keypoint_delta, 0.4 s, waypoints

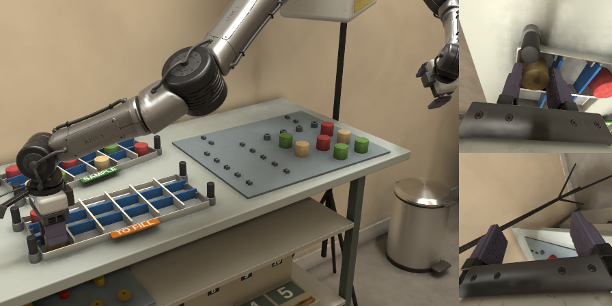R 585 485 1508, -7 69 72, 23 71 -67, 94. L -360 602 927, 0 100 0, -55 0 84, 37. Base. Camera 644, 0 42 91, 100 0 0

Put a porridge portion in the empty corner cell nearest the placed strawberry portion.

R500500500 L500500500492500513508500487 B500500500
